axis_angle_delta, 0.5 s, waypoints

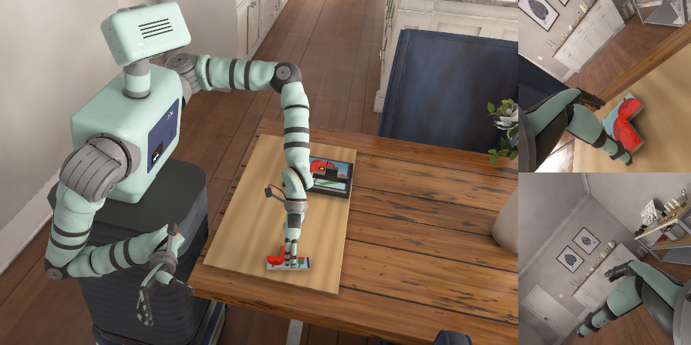R 299 -410 982, 83 -54 13, -54 -84 1, 81, tips 13 -10 103, 18 89 104, 3 90 105. L 480 -60 814, -1 0 -100, -24 97 0, 81, tips 13 11 103, 18 -86 105, 3 -89 106. Base. Camera 572 -854 1733, -18 76 -63, 97 25 3

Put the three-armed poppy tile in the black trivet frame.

right position: 0.0 0.0 0.0
left position: 0.1 0.1 -2.9; rotation: -0.21 -0.74 0.64 0.7; index: 0.0 -0.3 -0.1; middle: 0.0 0.0 0.0
base: 0.0 0.0 0.0
